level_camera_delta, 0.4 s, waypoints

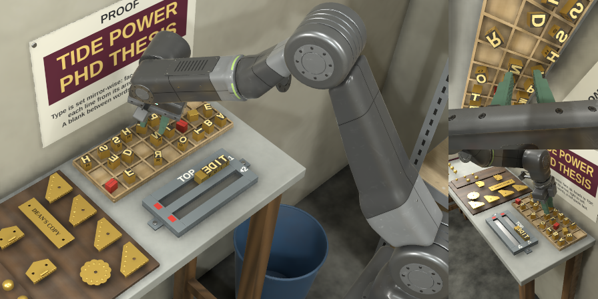R -61 1090 1127, -10 97 20, -95 -16 27, 30. Camera 1149, 6 71 70, 100 -8 0

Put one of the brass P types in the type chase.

R474501527506486504500
